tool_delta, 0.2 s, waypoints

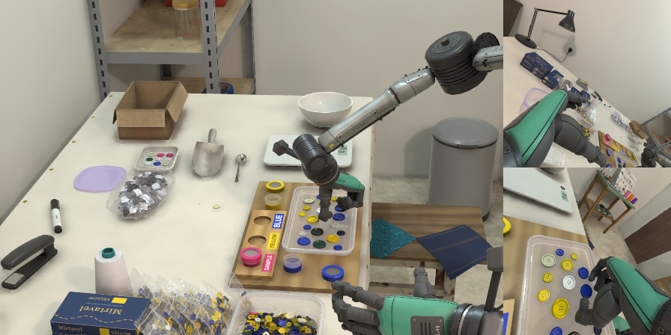R 152 891 1488, 0 100 -1, 72 1 70, 20, tips 17 23 106, 17 71 107, 6 44 74, -10 40 66, -21 39 60. L 149 638 884, -23 19 96, 97 -3 24, 96, tips 15 12 123, 21 -106 124, 4 -106 125, -13 -107 122, -28 -104 102. Camera 912, -2 46 89, 100 4 0

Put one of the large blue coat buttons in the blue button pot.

R500500500500500500501t500499500i500500500m500500501r500500500l500500500 L500500500
